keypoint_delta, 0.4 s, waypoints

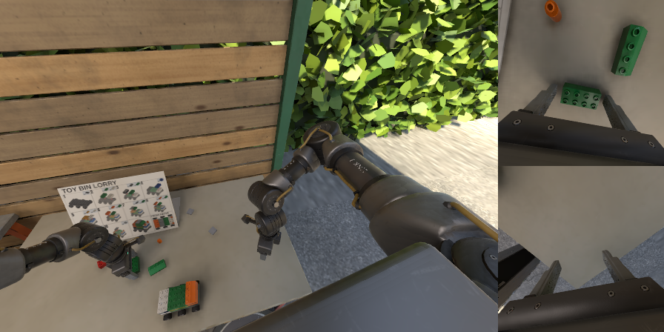R 63 665 247, 0 100 0, 27 0 96, 78. L -492 800 216, 0 100 0, 48 0 -88, 86. Base. Camera 816, 0 70 72, 100 0 0

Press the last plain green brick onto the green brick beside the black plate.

R500500500 L500500500483500531517500469 B500500500
